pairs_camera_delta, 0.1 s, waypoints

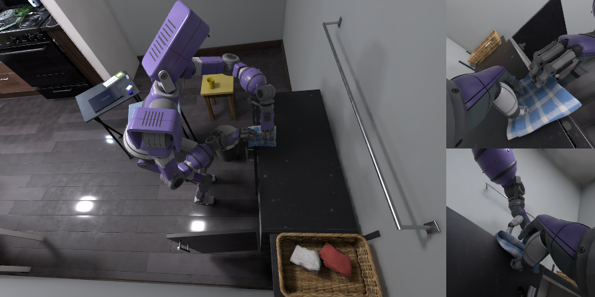R 156 -65 1133, 98 14 17, 22 -50 -84, 50, tips 15 14 124, 21 79 126, 4 80 126, -12 80 122. L 225 -75 1113, 21 52 83, 4 -85 52, 28, tips 15 -25 124, 21 -68 125, 4 -68 125, -13 -69 122. Base. Camera 1750, -15 -52 -84

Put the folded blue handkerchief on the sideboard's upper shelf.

R: position x=+0 y=-3 z=-6 rotation rx=+0.4 ry=-0.3 rz=-0.4 grip=-1 thumb thumb_x=+0 thumb_y=+0 thumb_z=+0 ring ring_x=+0 ring_y=+0 ring_z=+0 | L: position x=+0 y=+1 z=+1 rotation rx=+0.1 ry=+0.0 rz=+0.1 grip=+1 thumb thumb_x=+0 thumb_y=+0 thumb_z=+0 index index_x=+0 index_y=-1 index_z=+0 middle middle_x=+0 middle_y=+0 middle_z=+0 ring ring_x=+0 ring_y=+0 ring_z=+0 | base forward=+0 left=+0 turn_left=+0.0
